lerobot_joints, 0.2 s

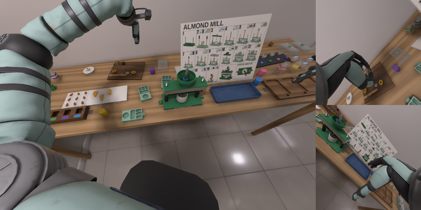R joints 97 109 -66 127 121 -70 43, 443 -293 241, 0 0 -100, 92 39 0, 81, tips 13 -10 103, 20 88 104, 5 89 105. L joints 93 67 -58 92 97 -106 96, 627 272 228, 1 1 -100, -94 -33 -1, 8, tips 15 -25 91, 15 -52 92, 5 -38 53. Torso joints 184. Base. Head 17 46. Camera 172 23 469, 51 21 -84, 29 -96 -6
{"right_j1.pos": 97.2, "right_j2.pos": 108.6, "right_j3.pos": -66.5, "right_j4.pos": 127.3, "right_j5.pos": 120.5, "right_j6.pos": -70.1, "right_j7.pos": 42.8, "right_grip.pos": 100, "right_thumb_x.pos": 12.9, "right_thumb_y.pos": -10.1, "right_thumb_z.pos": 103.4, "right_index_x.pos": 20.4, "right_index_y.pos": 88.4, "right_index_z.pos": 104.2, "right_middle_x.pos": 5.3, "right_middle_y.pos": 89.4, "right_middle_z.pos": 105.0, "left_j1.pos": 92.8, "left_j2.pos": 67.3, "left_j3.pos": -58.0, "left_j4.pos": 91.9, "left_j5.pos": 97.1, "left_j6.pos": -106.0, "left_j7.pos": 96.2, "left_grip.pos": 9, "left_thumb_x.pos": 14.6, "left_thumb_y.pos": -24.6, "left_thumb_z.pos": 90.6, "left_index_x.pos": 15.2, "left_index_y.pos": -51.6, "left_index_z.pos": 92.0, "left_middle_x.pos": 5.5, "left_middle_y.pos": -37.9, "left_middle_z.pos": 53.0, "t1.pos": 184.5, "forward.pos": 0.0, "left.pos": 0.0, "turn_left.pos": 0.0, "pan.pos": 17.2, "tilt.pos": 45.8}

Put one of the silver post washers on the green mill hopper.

{"right_j1.pos": 97.2, "right_j2.pos": 108.6, "right_j3.pos": -66.5, "right_j4.pos": 127.3, "right_j5.pos": 120.5, "right_j6.pos": -70.0, "right_j7.pos": 42.8, "right_grip.pos": 100, "right_thumb_x.pos": 13.0, "right_thumb_y.pos": -9.7, "right_thumb_z.pos": 103.7, "right_index_x.pos": 20.3, "right_index_y.pos": 88.4, "right_index_z.pos": 104.2, "right_middle_x.pos": 5.4, "right_middle_y.pos": 89.4, "right_middle_z.pos": 105.0, "left_j1.pos": 94.8, "left_j2.pos": 63.8, "left_j3.pos": -58.9, "left_j4.pos": 95.2, "left_j5.pos": 98.8, "left_j6.pos": -107.6, "left_j7.pos": 99.6, "left_grip.pos": 0, "left_thumb_x.pos": 15.4, "left_thumb_y.pos": -29.2, "left_thumb_z.pos": 89.3, "left_index_x.pos": 15.8, "left_index_y.pos": -47.7, "left_index_z.pos": 90.0, "left_middle_x.pos": 5.5, "left_middle_y.pos": -38.0, "left_middle_z.pos": 52.9, "t1.pos": 184.5, "forward.pos": 0.0, "left.pos": 0.0, "turn_left.pos": 0.0, "pan.pos": 17.2, "tilt.pos": 45.8}
